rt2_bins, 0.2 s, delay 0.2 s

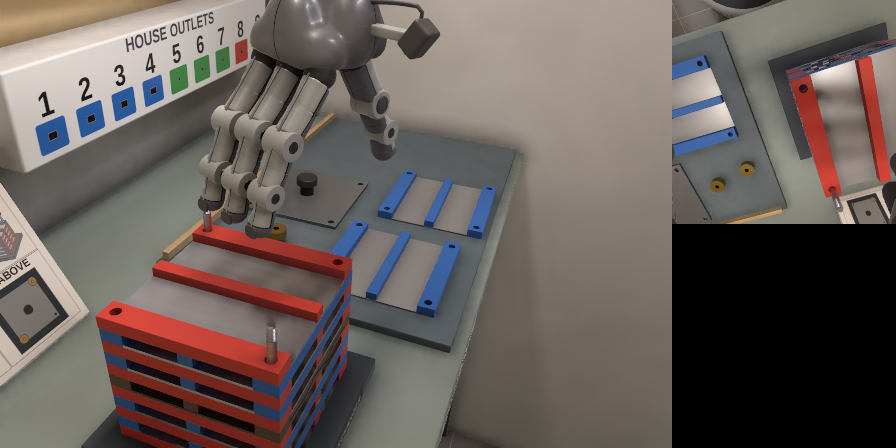R 557 131 226, 0 3 -100, 11 99 3, 152, tips 0 -101 171, 30 99 173, 0 99 173, -30 99 173. Base. Camera 270 530 462, 47 -72 -51, -82 -57 4

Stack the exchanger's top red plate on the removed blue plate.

0 125 157 127 127 128 152 0 128 128 128 128 128 128 128 128 128 128 128 128 128 128 128
